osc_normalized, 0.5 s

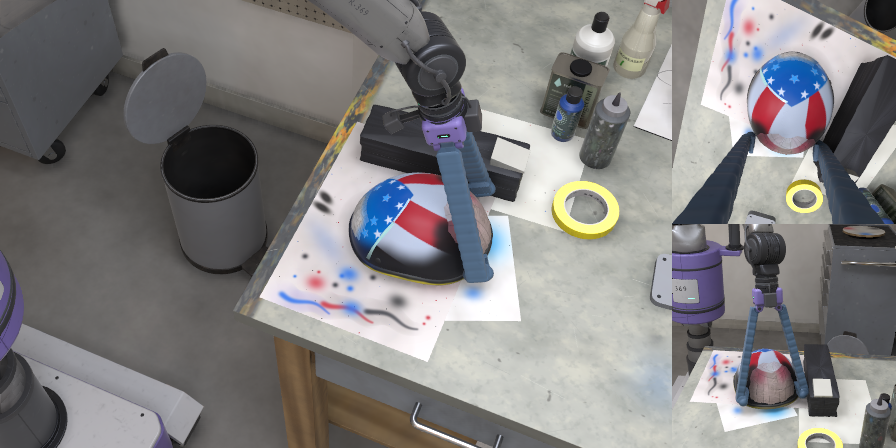R 820 467 862, 28 8 -96, -29 96 0, 148. Camera 940 -399 2094, -23 52 -82, 92 40 0

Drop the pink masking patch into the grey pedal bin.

[-0.001, 0.002, -0.007, -0.012, -0.007, -0.004, -0.44]
